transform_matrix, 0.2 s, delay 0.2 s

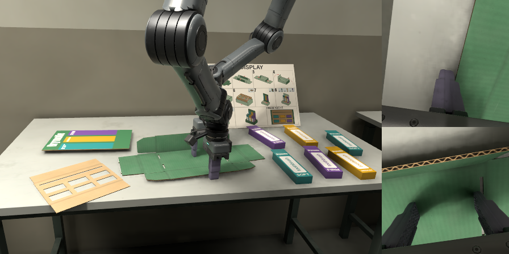R 198 27 15, 0 0 -100, -52 -86 0, 84. L 77 146 12, 0 0 -100, 84 -54 0, 0. Base. Camera -410 855 481, 60 -72 -34, -76 -65 3
right matrix: 0.856 -0.517 -0.001 0.198 -0.517 -0.856 -0.001 0.027 -0.001 0.001 -1.000 0.015; gripper: 0.084
left matrix: 0.538 0.843 0.004 0.077 0.843 -0.538 -0.002 0.146 0.000 0.004 -1.000 0.012; gripper: 0.000
base: 0.000 0.000 0.000

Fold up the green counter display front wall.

right matrix: 0.856 -0.517 -0.001 0.199 -0.517 -0.856 0.001 0.027 -0.001 0.000 -1.000 0.008
left matrix: 0.541 0.840 0.037 0.088 0.837 -0.533 -0.126 0.141 -0.086 0.099 -0.991 0.013
